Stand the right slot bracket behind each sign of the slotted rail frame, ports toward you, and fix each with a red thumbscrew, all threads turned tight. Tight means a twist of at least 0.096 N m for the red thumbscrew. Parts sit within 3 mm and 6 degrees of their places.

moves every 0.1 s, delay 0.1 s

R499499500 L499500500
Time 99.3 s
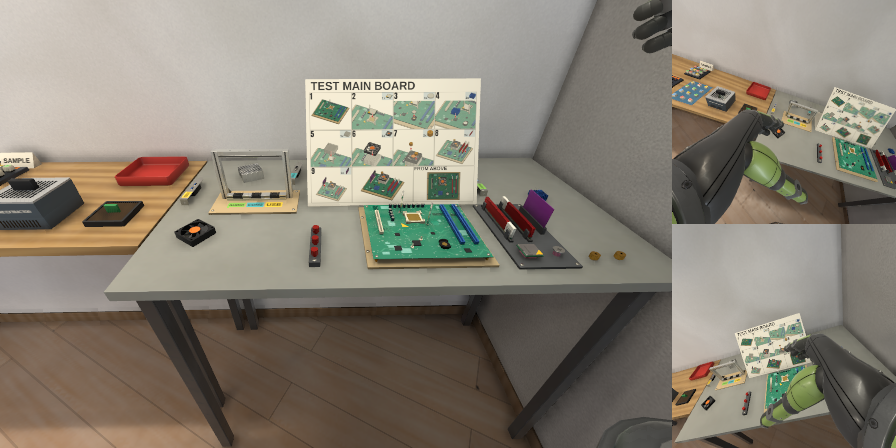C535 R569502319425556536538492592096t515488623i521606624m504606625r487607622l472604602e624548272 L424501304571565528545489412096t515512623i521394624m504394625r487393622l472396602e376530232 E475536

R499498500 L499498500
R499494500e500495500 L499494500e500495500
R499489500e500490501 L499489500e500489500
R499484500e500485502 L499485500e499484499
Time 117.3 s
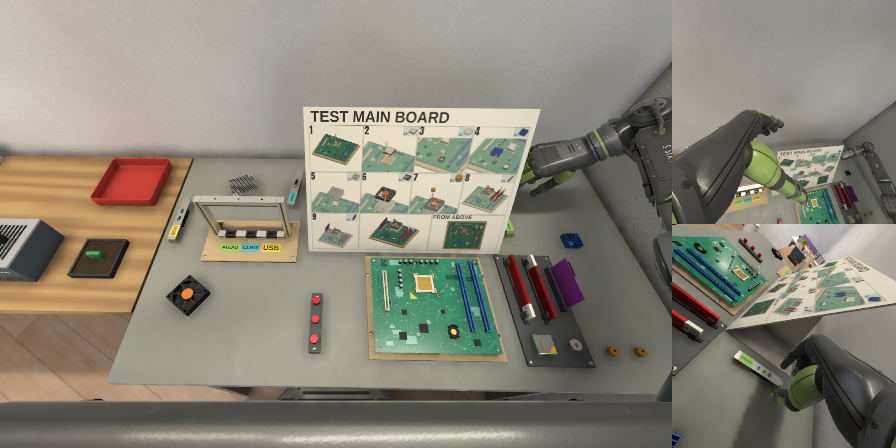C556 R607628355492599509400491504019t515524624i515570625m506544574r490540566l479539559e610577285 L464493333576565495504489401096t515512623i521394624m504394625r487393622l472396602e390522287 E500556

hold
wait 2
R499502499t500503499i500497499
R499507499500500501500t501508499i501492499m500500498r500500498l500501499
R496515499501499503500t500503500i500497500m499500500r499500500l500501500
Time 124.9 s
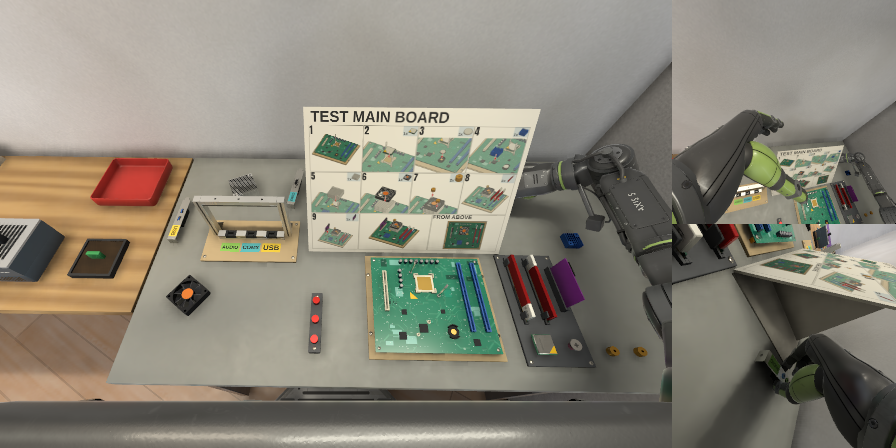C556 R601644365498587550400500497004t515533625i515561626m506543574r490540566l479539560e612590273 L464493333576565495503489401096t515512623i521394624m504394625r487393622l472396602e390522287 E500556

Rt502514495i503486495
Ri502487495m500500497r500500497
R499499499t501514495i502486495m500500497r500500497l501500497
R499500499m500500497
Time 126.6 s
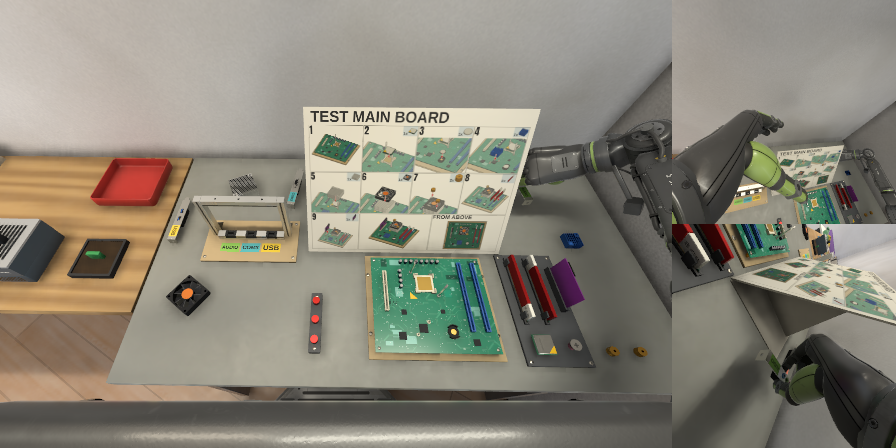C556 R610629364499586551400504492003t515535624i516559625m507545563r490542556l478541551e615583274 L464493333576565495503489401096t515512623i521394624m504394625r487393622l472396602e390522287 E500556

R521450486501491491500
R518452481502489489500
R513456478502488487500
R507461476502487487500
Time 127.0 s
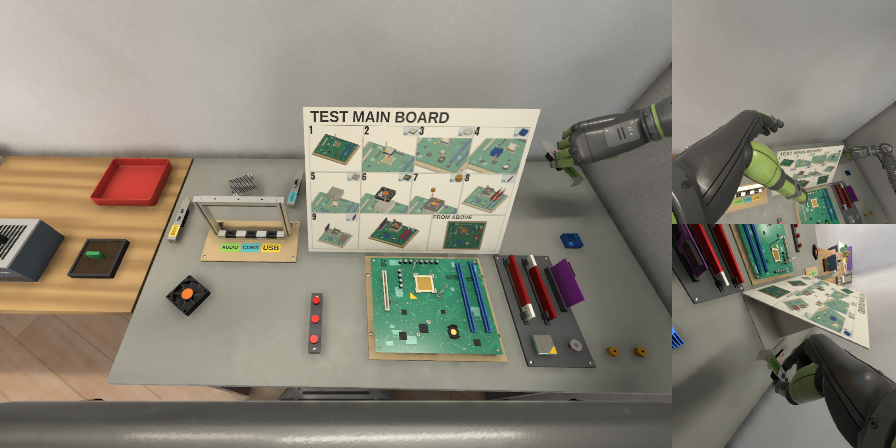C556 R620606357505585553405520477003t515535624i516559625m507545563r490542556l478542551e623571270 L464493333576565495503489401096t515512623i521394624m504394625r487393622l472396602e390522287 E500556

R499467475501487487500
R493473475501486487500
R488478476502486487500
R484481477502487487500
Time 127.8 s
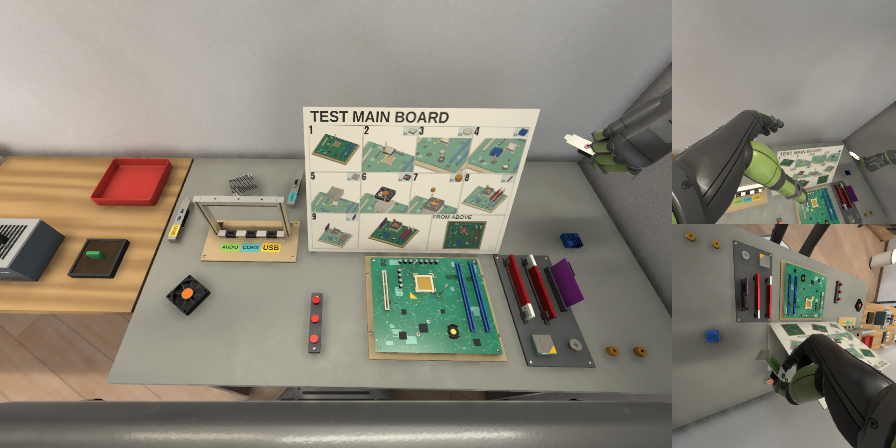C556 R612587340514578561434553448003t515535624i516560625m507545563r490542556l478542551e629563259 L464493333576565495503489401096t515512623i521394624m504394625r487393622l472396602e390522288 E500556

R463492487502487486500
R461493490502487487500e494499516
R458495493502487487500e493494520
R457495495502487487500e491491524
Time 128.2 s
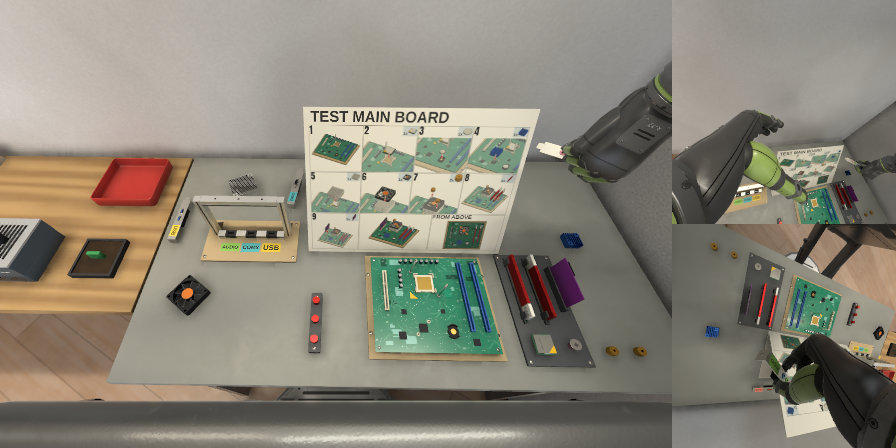C556 R594584335517573567460567437003t515535624i516560625m507545563r490542556l478542551e627561265 L464493333576565495503489401096t515512623i521394624m504394625r487393622l472396602e390522288 E500556

R456495497502486487500e487489530
R456496499501486487500e484486533
R457496501502487487500e480484535
R458495503502487487500e476481536
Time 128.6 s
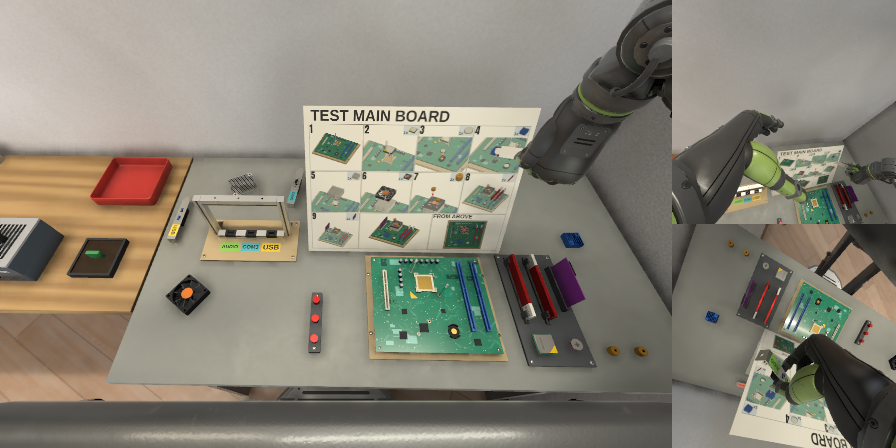C556 R578582334517568571484573434003t515535624i516560625m507545563r490542556l478542551e623557275 L464493333576565495504488401096t515512623i521394624m504394625r487393622l472396602e390522288 E500556

R460496504502487487500e473479535
R461496504502486487500e472477532 Le499500499
R463496504502486487500e470475529
R465496504502487487500e469473526
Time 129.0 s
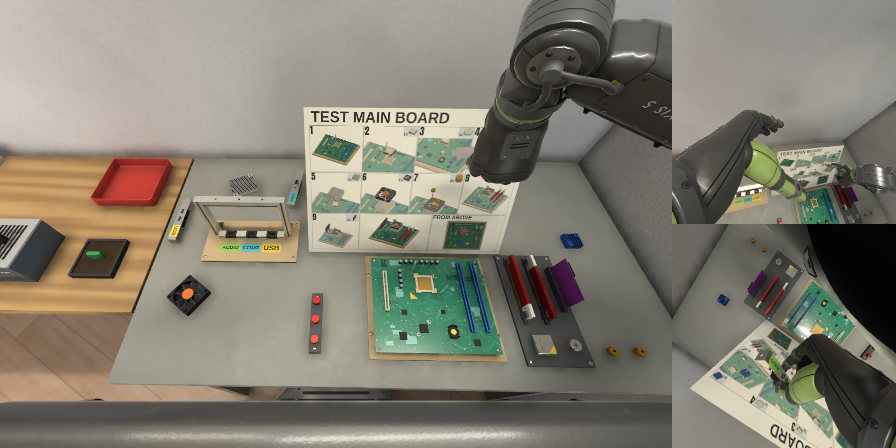C556 R558581337515562577516575436003t515535624i516560625m507545563r490542556l478542551e609546292 L464493333576565495503489401096t515512623i521394624m504394625r487393622l472396602e390522287 E500556

R467495505502487488500e467469522
R468496505502487488500e465469519
R470496504502486487500e465468515
R472495504502486487500e463469512
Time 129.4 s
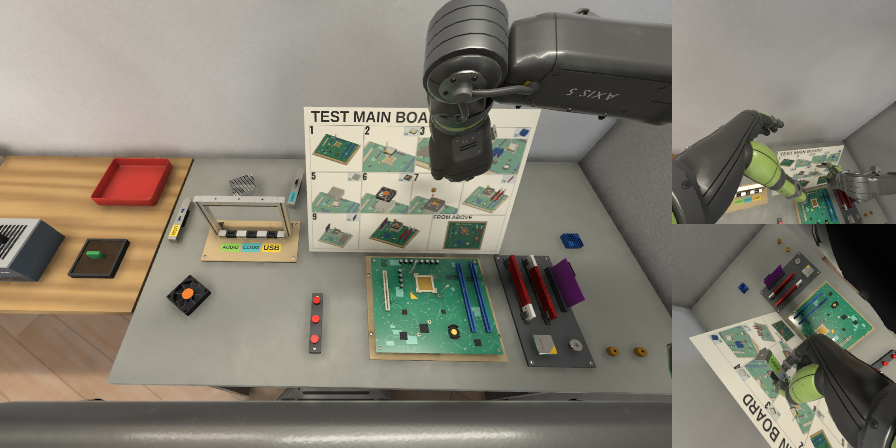C556 R546579339512558581539572443003t515535624i516560625m507545563r490542556l478542551e599536300 L464493333576565495503489401096t515512623i521394624m504394625r487393622l472396602e390522287 E500556

R473494504502487487500e464470509
R474495503502487487500e463468505
R476495503502486487500e462467501
R477494503502486487500e462469498
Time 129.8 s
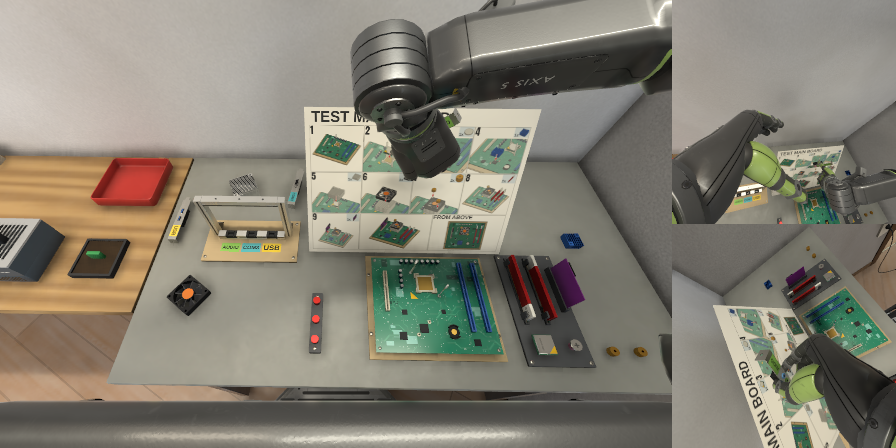C556 R533578342506554584563563455003t515535624i516560625m507545563r490542556l478542551e583522304 L464493333576565495503489401096t515512623i521394624m504394625r487393622l472396602e390522287 E500556

R478494502502487487500e462471495
R479495502501487487500e465478495
R480494502501487487500
R480494502502487487500
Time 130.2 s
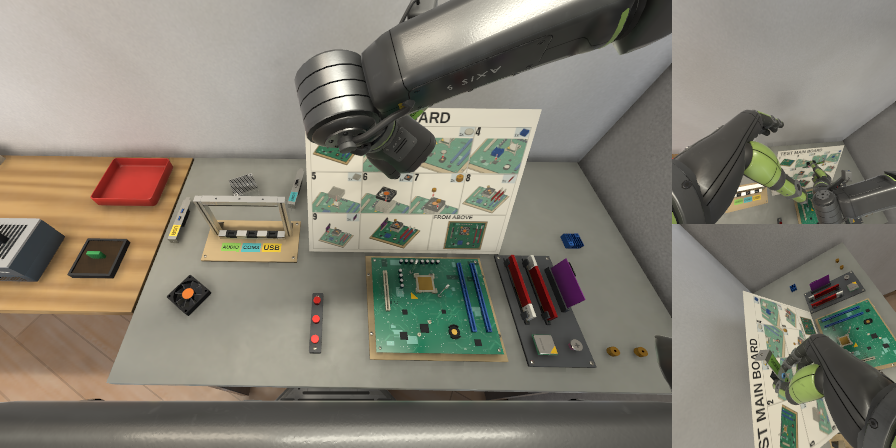C556 R523576344500551586582549471003t515535624i516560625m507545563r490542556l478542551e568510302 L464493333576565495503488401096t515512623i521394624m504394625r487393622l472396602e391522287 E500556

R481495501502487487500
R482494501502486487500
R482493501502486487500
R482493500502487487500
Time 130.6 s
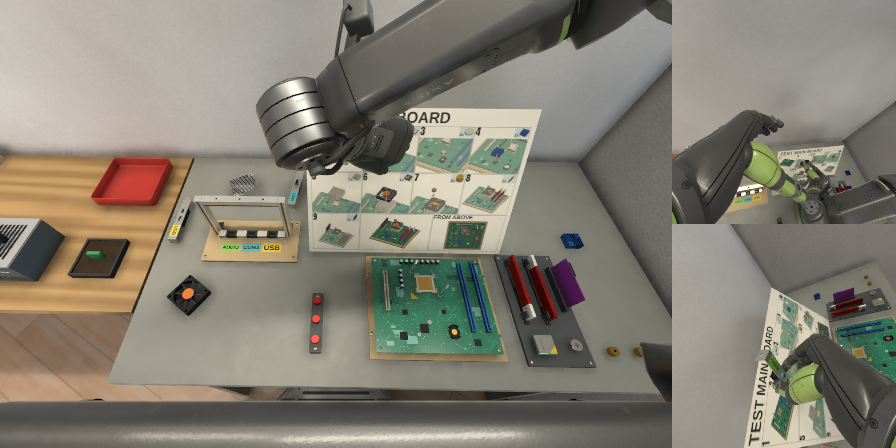C556 R514574345492550586594532490003t515535624i516560625m507545563r490542556l478542551e557508302 L464493333576565495503489401096t515512623i521394624m504394625r487393622l472396602e391522287 E500556

R483494500503487487500
R484494501503487487500e489506503
R486494500502488488500e496512507
R489495500501490490500e498512507
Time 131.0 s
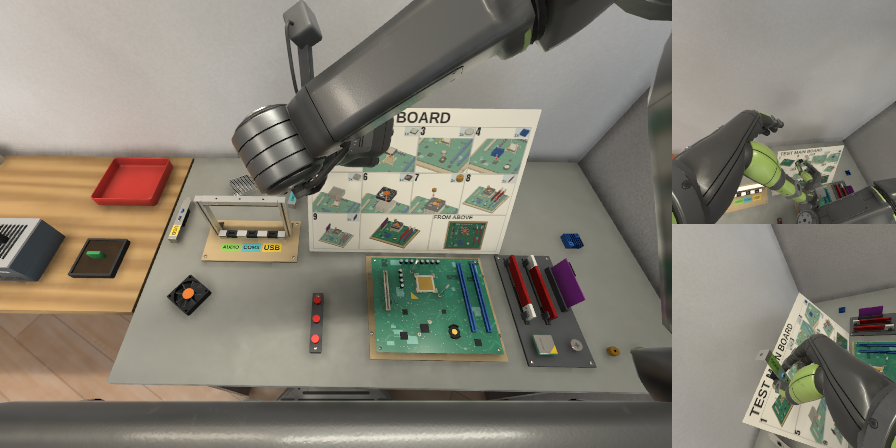C556 R505571346484549586599510513003t515535624i516559625m507545563r490542556l478542551e550508303 L464493333576565495503489401096t515512623i521394624m504394625r487393622l472396602e391522287 E500556

R493496500501493493500e499508505
R495497499501495496500e500507504
hold
hold
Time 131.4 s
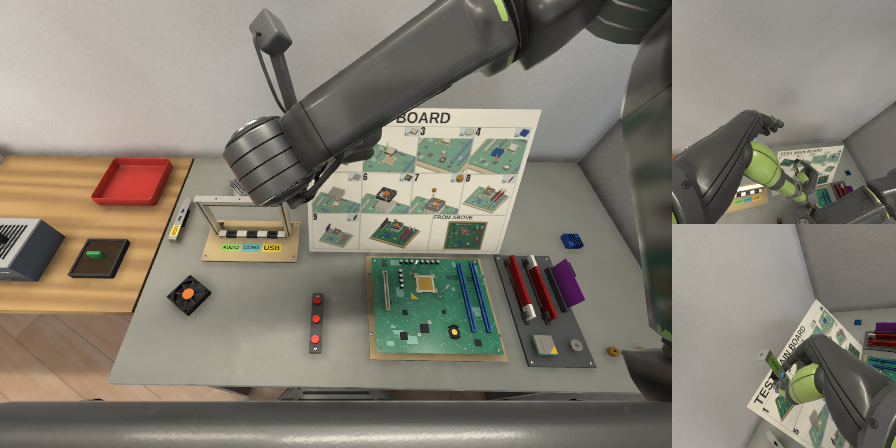C556 R502570346481550584598501522003t515535624i516560625m507545563r490542556l478542551e550511304 L464493333576565495503489401096t515512623i521394624m504394625r487393622l472396602e391522287 E500556

hold
R502499499500500500500
hold
R501499499 B497504498
B492511495
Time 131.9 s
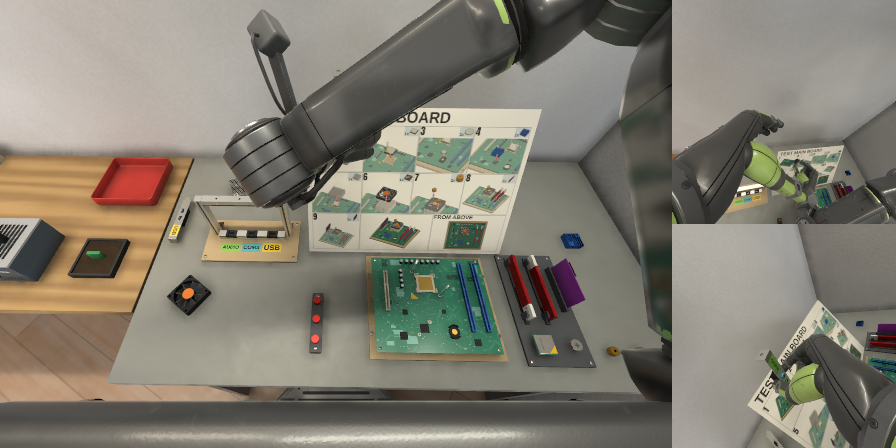C556 R502570346480550584597501523003t515535624i516560625m507545563r490542556l478542551e550511304 L464493333576565495503489401096t515512623i521394624m504394625r487393622l472396602e391522287 E500556

B486519491
B480526488
B475533485
B470539483
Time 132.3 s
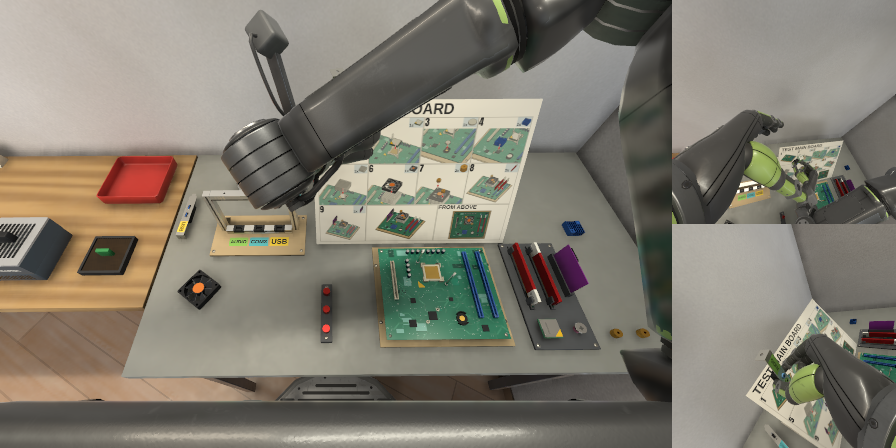C556 R501570345480550584597501523003t515535624i516560625m507545563r490542556l478542551e549511303 L464493332576565495503488401096t515512623i521394624m504394625r487393622l472396602e390522286 E500556

B467544480
B464548478
B461552476
B459555475
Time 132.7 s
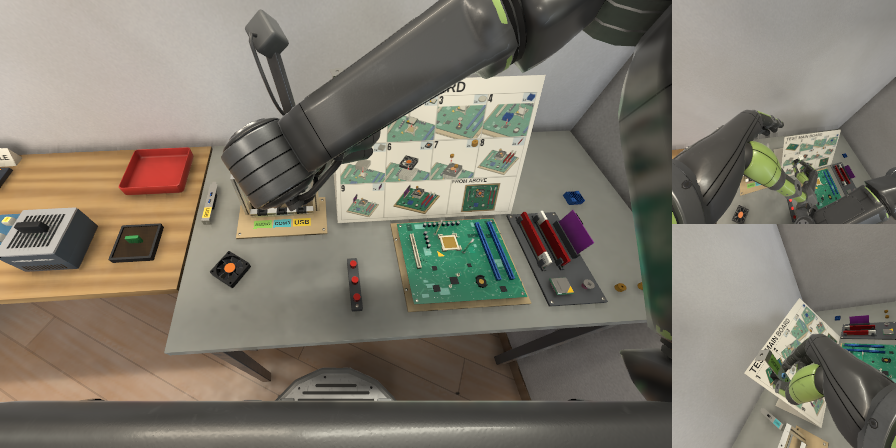C556 R501570346480550584597501523003t515535624i516560625m507545563r490542556l478542551e549511304 L464493333576565495503489401096t515512623i521394624m504394625r487393622l472396602e390522287 E500556

B459556475
B459556475
B459555475
B460553475
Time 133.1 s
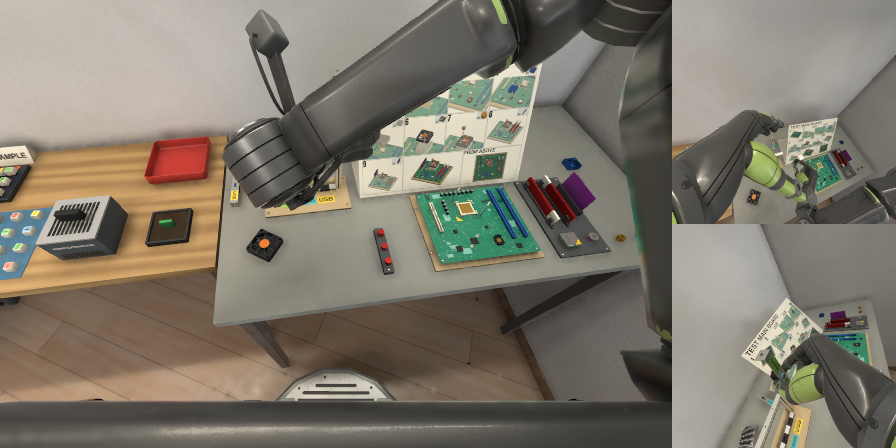C556 R502570346480550584597501523003t515535624i516559625m507545563r490542556l478542551e550511304 L464493333576565495503489401096t515512623i521394624m504394625r487393622l472396602e391522288 E500556

B463550477
B466546479
B470541482
B474534484
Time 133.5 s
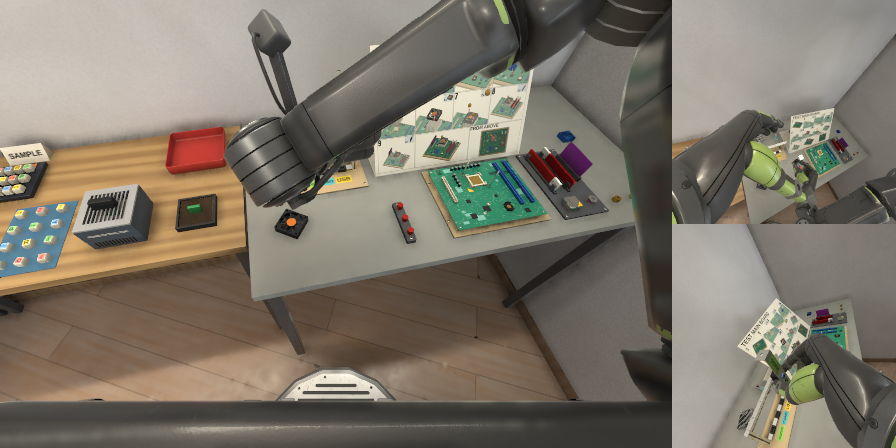C556 R502570347480550584597501522003t515535624i516560625m507545563r490542556l478542551e553511307 L464493333576565495503489401096t515512623i521394624m504394625r487393622l472396602e393522289 E500556

B479528487
B484521490
B490513494
B495505498
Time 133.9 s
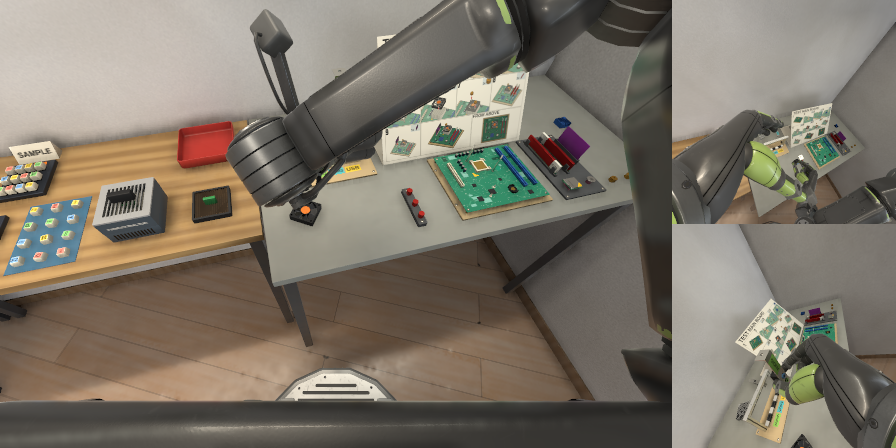C556 R502570347480550584597501522003t515535624i516560625m507545563r490542556l478542551e552511306 L465493333576565495503489401096t515512623i521394624m504394625r487393622l472396602e393522289 E500556

hold
hold
hold
hold
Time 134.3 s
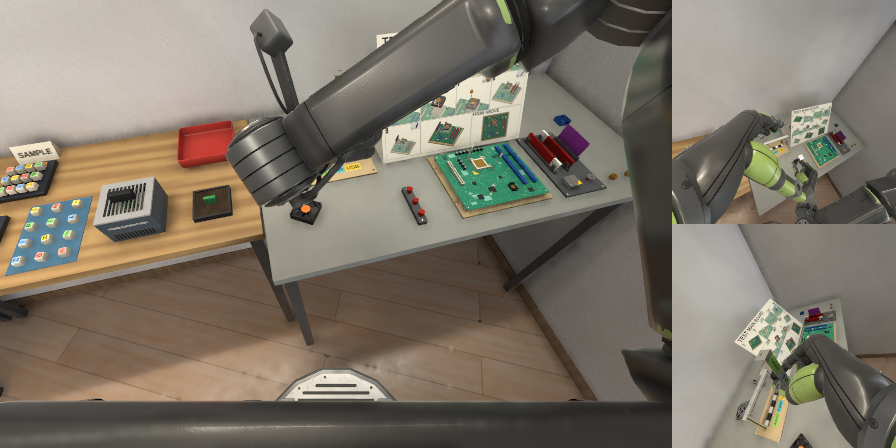C556 R502570346480550584597501522003t515535624i516560625m507545563r490542556l478542551e550511304 L464493333576565495503488401096t515512623i521394624m504394625r487393622l472396602e391522287 E500556

hold
hold
hold
hold
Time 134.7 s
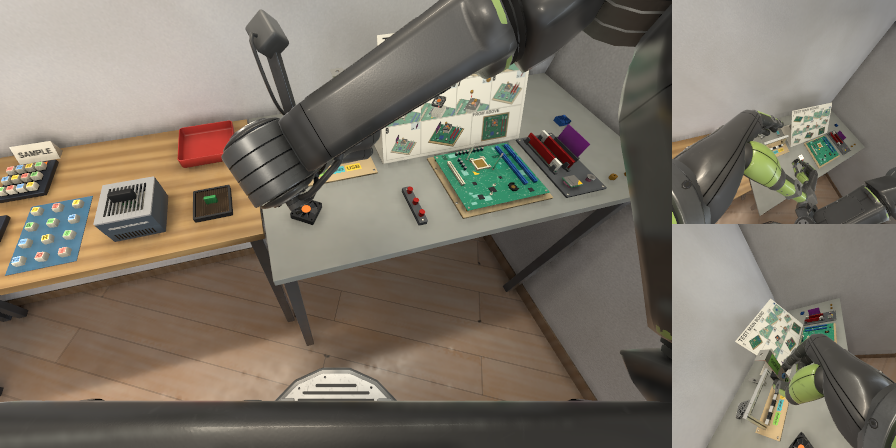C556 R502570346480550584597501523003t515535624i516559625m507545563r490542556l478542551e550511304 L464493333576565495503489401096t515512623i521394624m504394625r487393622l472396602e391522287 E500556

R503503503
R504508507
R506517514 L500499498
R508525521
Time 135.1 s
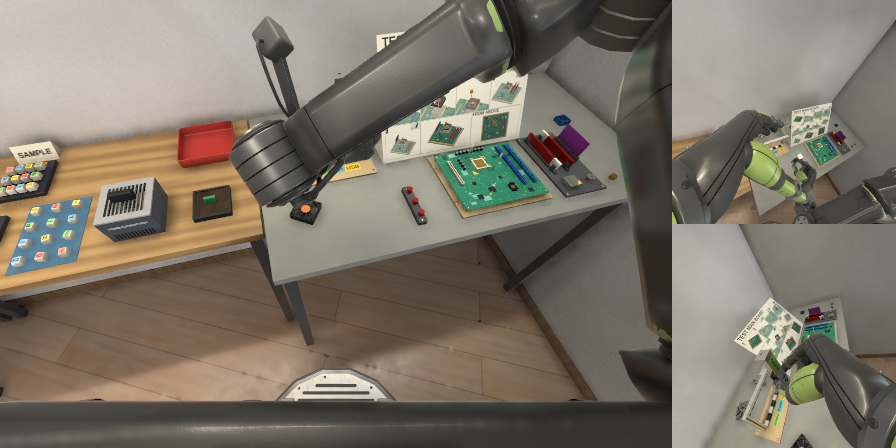C556 R503574350480550584597501522003t515535624i516560625m507545563r490542556l478542551e551513306 L464493333576565495503489401096t515512623i521394624m504394625r487393622l472396602e391522287 E500556

R509533527
R509537531
R507539532500499500500e502535513
R503540530e501541513
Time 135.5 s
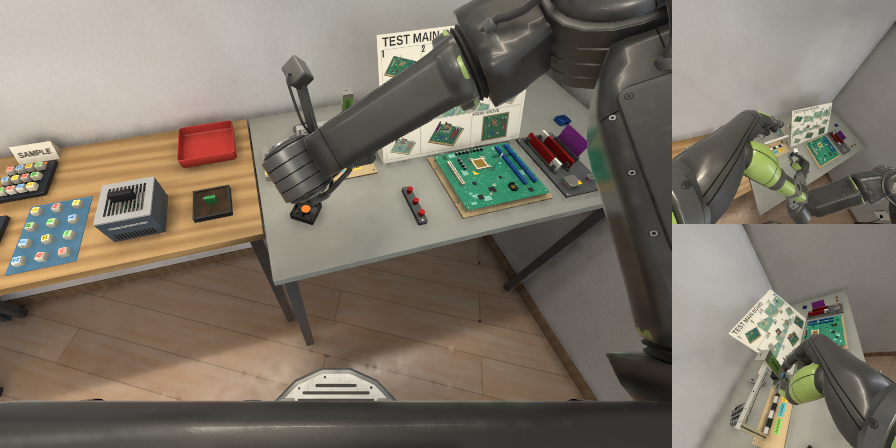C556 R506588361480550584597501523003t515535624i516560625m507545563r490542556l478542551e551521309 L464493333576565495504489401096t515512623i521394624m504394625r487393622l472396602e391522287 E500556

R498541529e498546511
R492541528e496554509
R486540527500499500500e495560506
R482537525e489558500
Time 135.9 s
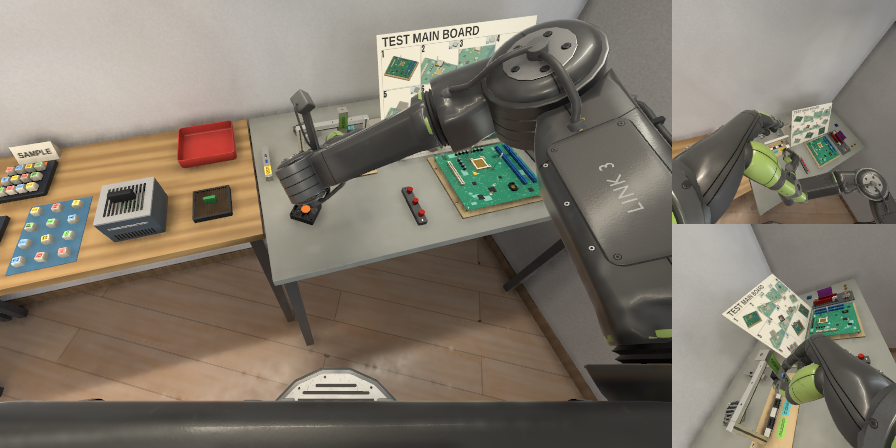C556 R502608375479550584597501523003t515535624i516559625m507545563r490542556l478542551e550547314 L464493332576565495503489401096t515512623i521394624m504394625r487393622l472396602e391522287 E500556

R479533522e482552495
R478527520e478545491
R479520516500499501500e477536490
R482515513e479528489
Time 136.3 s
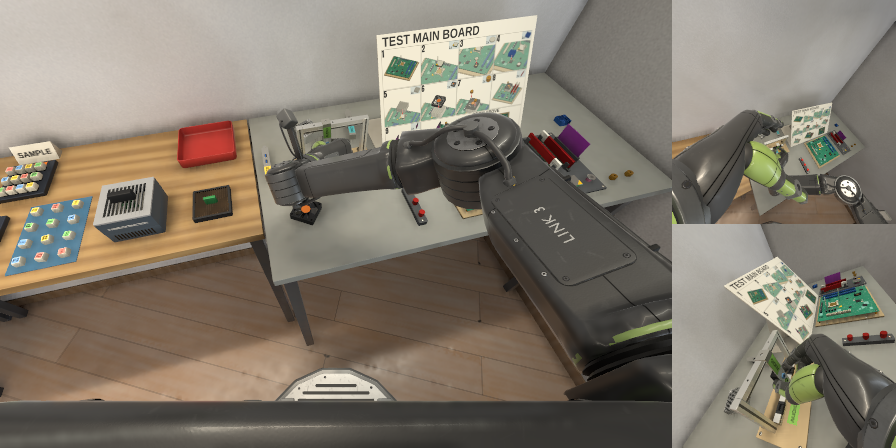C556 R495619384479550584597501524003t515535624i516559625m507545563r490542556l478542551e544563312 L464493332576565495503489401096t515512623i521394624m504394625r487393622l472396602e391522287 E500556

R487509510e481519491
R492505506e486513493
R496501503e492509495
R498500500e495506497
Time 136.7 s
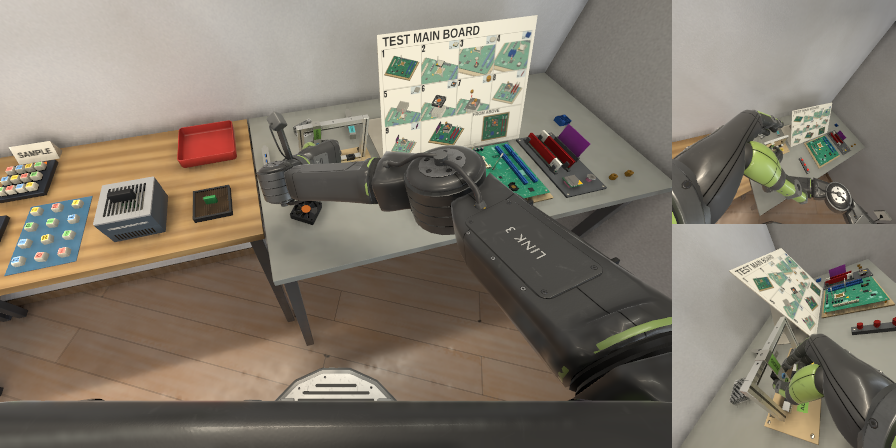C556 R489624388478550584597501524003t515535624i516559625m507545563r490542556l478542551e536573308 L464493332576565495503489401096t515512623i521394624m504394625r487393622l472396602e391522287 E500556

Re498505498
hold
hold
hold
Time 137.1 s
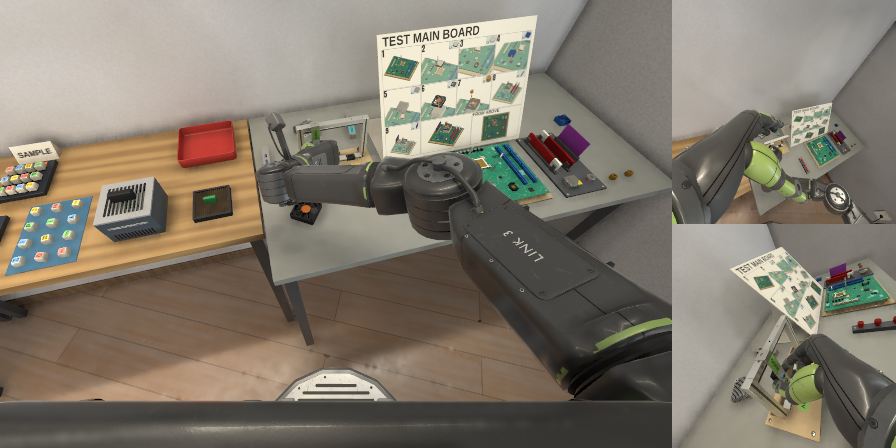C556 R489624388478550584597501524003t515535624i516559625m507545563r490542556l478542551e536574308 L464493332576565495503489401096t515512623i521394624m504394625r487393622l472396602e391522287 E500556

hold
hold
hold
R503498500
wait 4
R501499500
R501499501501500500500
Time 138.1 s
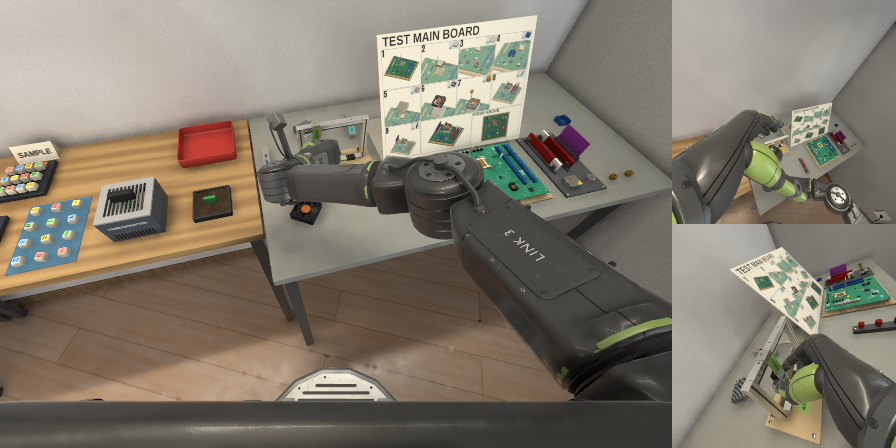C556 R489624389478550584597501524003t515535624i516559625m507545563r490542556l478542551e536573308 L464493332576565495503489401096t515512623i521394624m504394625r487393622l472396602e391522287 E500556

R501499503501501499500
R501498504502501499500
R500499504502501500500
R500500503502501500500
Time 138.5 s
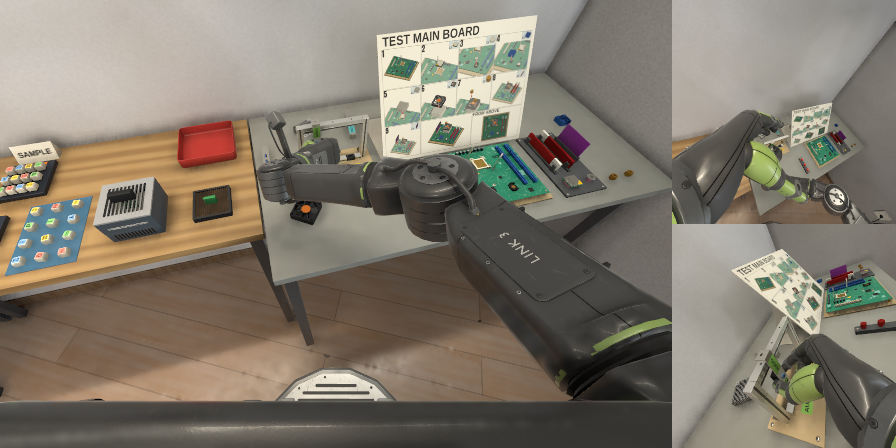C556 R489623390479549585597500524003t515535624i516559625m507545563r490542556l478542551e534574307 L464493332576565495503489401096t515512623i521394624m504394625r487393622l472396602e391522287 E500556

R501500503502501500500
R501500503502501500500t503514495r500501500
R501501502
R501502501
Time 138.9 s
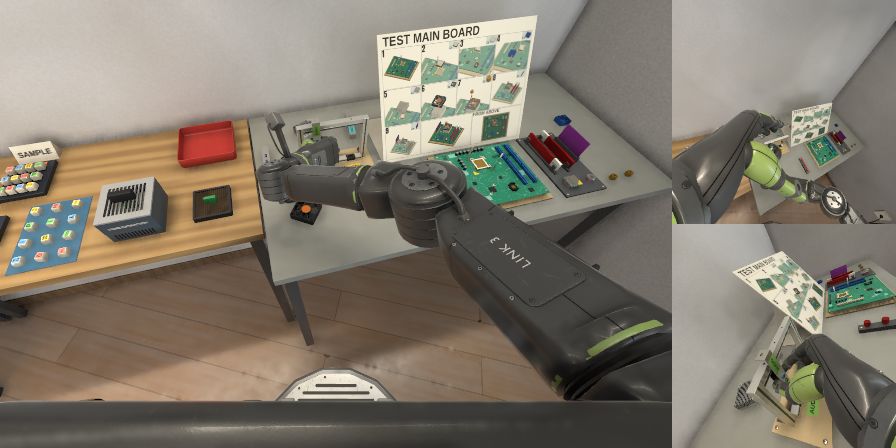C556 R489624392481546586598499522003t516535624i516559625m507545563r490542556l478542551e531575306 L464493332576565495504489401096t515512623i521394624m504394625r487393622l472396602e391522287 E500556

R501503500
R501503499
R501503498
R501503499499500500500
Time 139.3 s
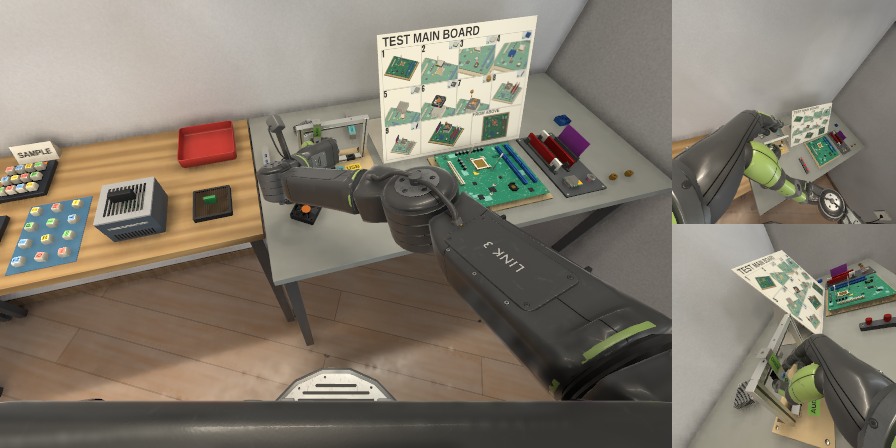C556 R489626393481546587598499522003t517535624i516560625m507545563r490543556l478542551e529576305 L464493332576565495503489401096t515512623i521394624m504394625r487393622l472396602e391522287 E500556

R501502500498500500500
R501502500498500500500
R501498498500500500500
Rt500513496i502487496
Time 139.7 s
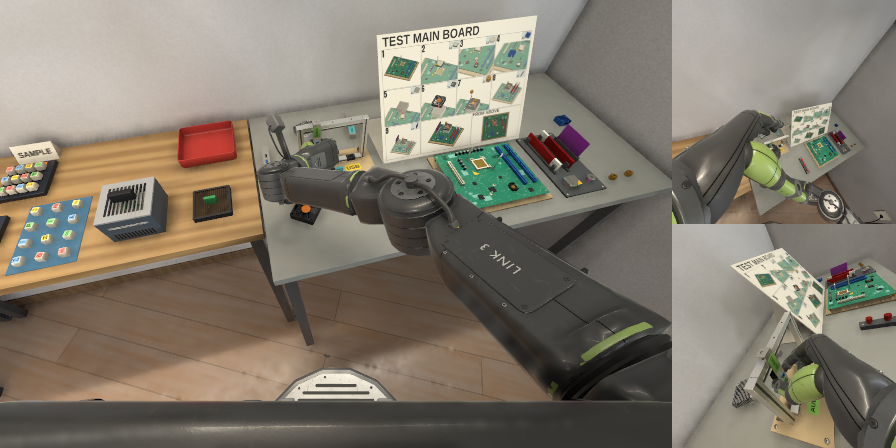C556 R489627394481548586598499522002t518535624i516560625m507545563r490543556l478542551e528577304 L464493333576565495503489401096t515512623i521394624m504394625r487393622l472396602e391522287 E500556

hold
hold
hold
hold
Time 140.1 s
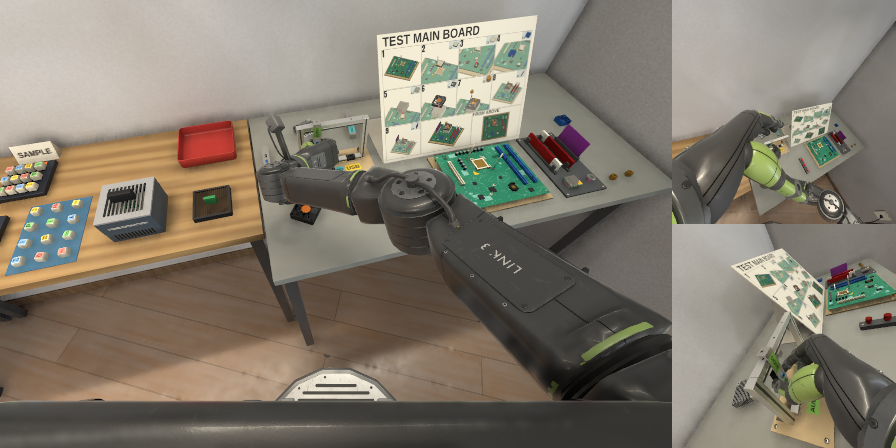C556 R489627393481547586598499522003t517535624i516560625m507545563r490543556l478542551e529577304 L464493333576565495503488401096t515512623i521394624m504394625r487393622l472396602e391522287 E500556

R501498499499500500500
R501497498499500499500
R501496498500500498500t499513496i502486495
R501495497502499495500
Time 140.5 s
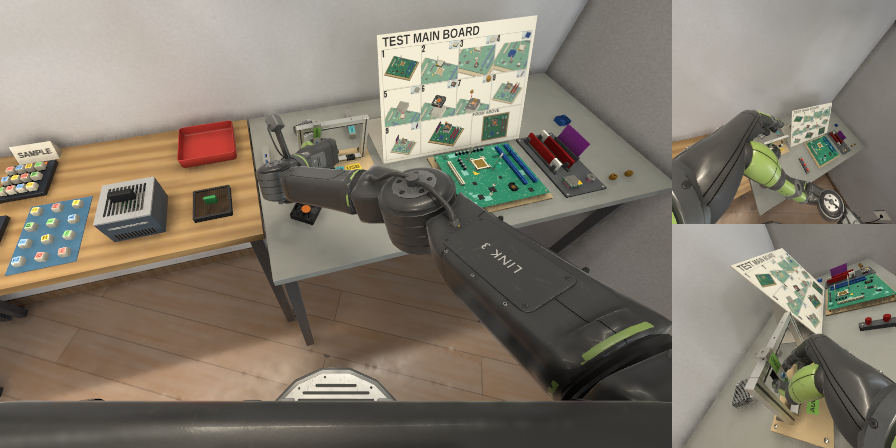C556 R489626393482548586598498522003t517535624i516560625m507545563r490543556l478542551e529576305 L464493333576565495503489401096t515512623i521394624m504394625r487393622l472396602e391522287 E500556

R500495497502498493500
R500499497
R501502498501500498500
R501503498
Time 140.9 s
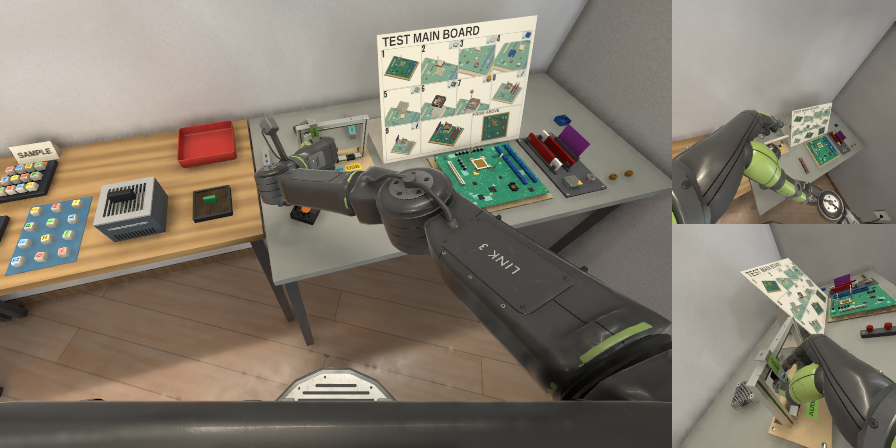C556 R489626393483548586597491524003t515535624i516560625m507545563r490543556l478542551e528576304 L464493332576565495503489401096t515512623i521394624m504394625r487393622l472396602e391522287 E500556

R501503499500500500500
R502503500499500500500
R501498499500500500500
R502498498499500500500
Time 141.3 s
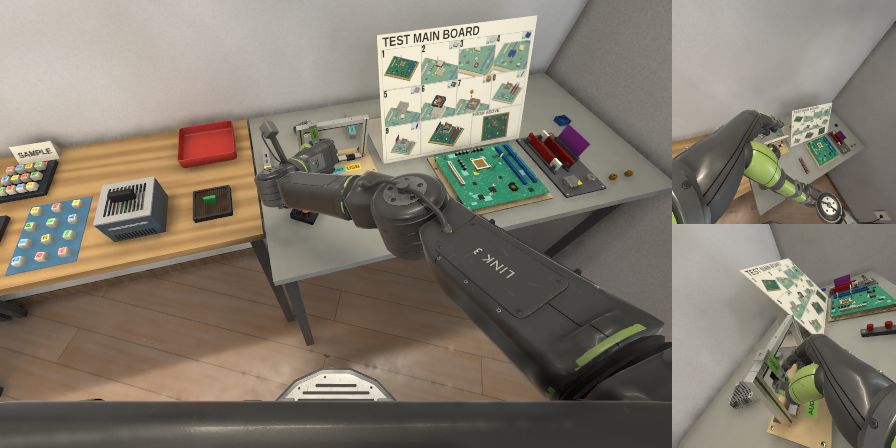C556 R489627393484548586597490523003t516535624i516559625m507545563r490543556l478542551e526578303 L464493333576565495503489401096t515512623i521394624m504394625r487393622l472396602e391522287 E500556

hold
hold
hold
hold
hold
